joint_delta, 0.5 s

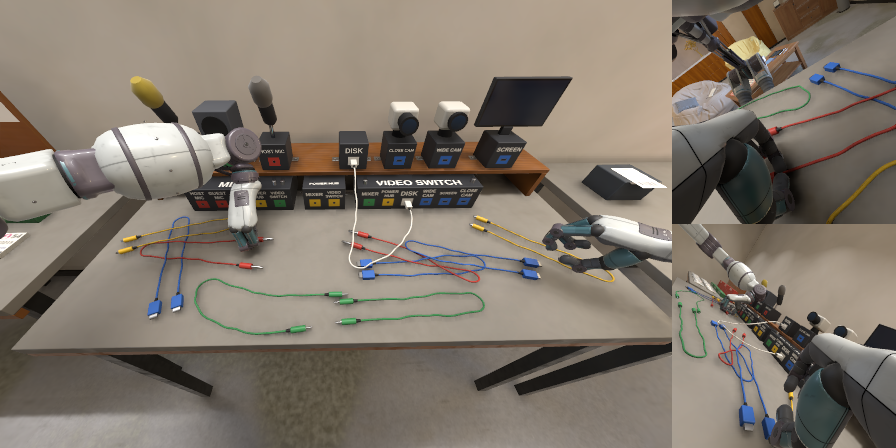R joints 126 101 -108 106 158 -46 -89, 566 -503 65, 30 40 -87, 52 69 50, 9, tips 24 37 133, 26 80 136, 9 54 93. L joints 118 46 -96 91 117 -101 -122, 658 237 -2, 1 0 -100, 98 19 1, 0, tips 25 -47 132, 28 -68 134, 9 -54 85. Torso joints 328. Base. Head 0 45. Camera 246 0 480, 71 0 -71, 0 -100 0

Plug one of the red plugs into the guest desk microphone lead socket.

R500501500501500500500501t500500500i500500500m500500500 L533519510517532483536500t501493497i501506498m500499494 B500500500
